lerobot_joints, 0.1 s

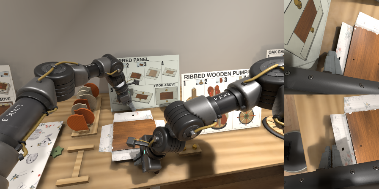R joints 99 5 -112 122 -42 -17 -89, 374 68 36, 5 47 -88, 94 28 20, 6. L joints 91 15 -104 51 -67 31 -121, 656 140 35, -7 -41 -91, -94 -27 20, 0. Torso joints 650. Base. Camera 136 13 559, 78 12 -62, 15 -99 0
{"right_j1.pos": 98.9, "right_j2.pos": 4.7, "right_j3.pos": -112.5, "right_j4.pos": 121.8, "right_j5.pos": -41.7, "right_j6.pos": -17.1, "right_j7.pos": -89.0, "right_grip.pos": 5, "left_j1.pos": 90.9, "left_j2.pos": 15.1, "left_j3.pos": -103.9, "left_j4.pos": 50.5, "left_j5.pos": -67.5, "left_j6.pos": 31.0, "left_j7.pos": -121.1, "left_grip.pos": 0, "t1.pos": 650.4, "forward.pos": 0.0, "left.pos": 0.0, "turn_left.pos": 0.0}

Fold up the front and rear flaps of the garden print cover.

{"right_j1.pos": 100.0, "right_j2.pos": 4.9, "right_j3.pos": -111.9, "right_j4.pos": 122.5, "right_j5.pos": -41.9, "right_j6.pos": -18.8, "right_j7.pos": -89.2, "right_grip.pos": 7, "left_j1.pos": 91.8, "left_j2.pos": 14.6, "left_j3.pos": -104.3, "left_j4.pos": 49.6, "left_j5.pos": -69.5, "left_j6.pos": 34.2, "left_j7.pos": -121.3, "left_grip.pos": 0, "t1.pos": 650.5, "forward.pos": 0.1, "left.pos": 0.0, "turn_left.pos": 0.0}
